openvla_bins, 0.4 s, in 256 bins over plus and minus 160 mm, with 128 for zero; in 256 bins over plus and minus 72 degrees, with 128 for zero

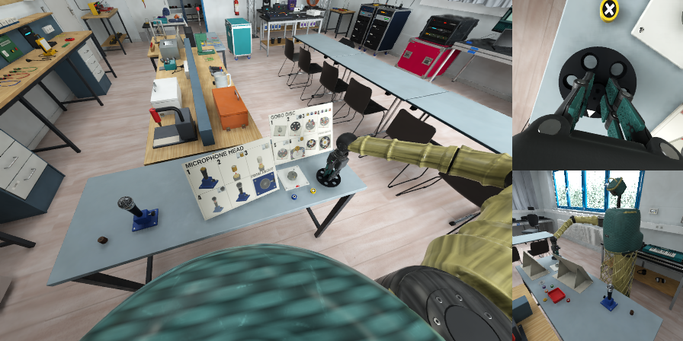R 405 23 939, 0 64 77, -50 -67 56, 23. Base. Head -10 50. Camera 1655, 0 -64 -77

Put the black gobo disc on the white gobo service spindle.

120 120 123 128 147 151 1 128 128 128 128 128
